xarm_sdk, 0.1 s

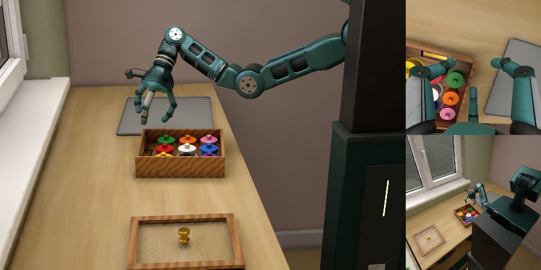R 262 572 110, 5 27 -96, 94 -34 -5, 78, tips 0 -47 152, 40 23 153, -41 24 153. Base. Camera -1391 603 710, 92 -11 -37, -12 -99 0
arm.set_servo_cartesian([261.9, 571.9, 109.8, -177.0, -15.3, 69.2])
arm.set_gripper_position(447)
arm.move_thumb(0.0, -46.9, 152.4)
arm.move_index(40.5, 23.4, 152.6)
arm.move_middle(-41.3, 23.8, 152.5)
base.move(0.0, 0.0, 0.0)

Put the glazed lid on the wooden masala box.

arm.set_servo_cartesian([262.6, 571.8, 109.6, -177.0, -15.3, 69.1])
arm.set_gripper_position(450)
arm.move_index(40.6, 23.9, 152.6)
arm.move_middle(-41.7, 23.9, 152.5)
base.move(-61.3, 0.0, 0.0)
